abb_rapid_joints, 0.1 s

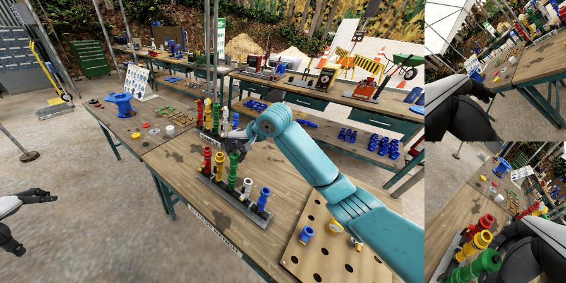R joints 51 27 -32 104 41 -90 16, 539 -154 228, 0 0 -100, 91 42 0, 33, tips 15 23 124, 24 71 125, 6 71 125. L joints 102 111 -110 139 46 -38 41, 373 389 229, 26 -2 -97, -96 10 -26, 96, tips 15 12 123, 21 -106 124, 4 -106 125. Torso joints 367. Base. Head -8 38. Camera 135 -12 620, 78 -11 -61, -14 -99 0
T_ROB_R: MoveAbsJ [50.9,26.6,-32.3,103.9,41.2,-90.2,15.8], vmax, fine, tool0;
T_ROB_R: g_MoveTo 33.0;
T_ROB_R: Set_thumb [14.6,23.2,124.2];
T_ROB_R: Set_index [23.8,71.2,125.3];
T_ROB_R: Set_middle [6.1,71.1,124.8];
T_ROB_L: MoveAbsJ [101.7,110.5,-110.2,139.3,46.3,-38.0,41.2], vmax, fine, tool0;
T_ROB_L: g_MoveTo 96.0;
T_ROB_L: Set_thumb [15.2,12.0,123.1];
T_ROB_L: Set_index [21.2,-105.7,124.2];
T_ROB_L: Set_middle [4.1,-106.2,125.3];
Set_torso [366.8];
Set_base [0.0,0.0,0.0];
Set_head [-8.0,37.9];

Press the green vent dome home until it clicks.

T_ROB_R: MoveAbsJ [50.7,26.6,-32.3,104.0,41.1,-90.0,15.8], vmax, fine, tool0;
T_ROB_R: g_MoveTo 35.5;
T_ROB_R: Set_thumb [14.6,22.2,124.2];
T_ROB_R: Set_index [24.1,73.1,125.6];
T_ROB_R: Set_middle [6.1,72.9,125.2];
T_ROB_L: MoveAbsJ [101.7,110.5,-110.3,139.3,46.2,-37.9,41.2], vmax, fine, tool0;
Set_base [0.0,0.1,0.0];
Set_head [-7.9,37.8];
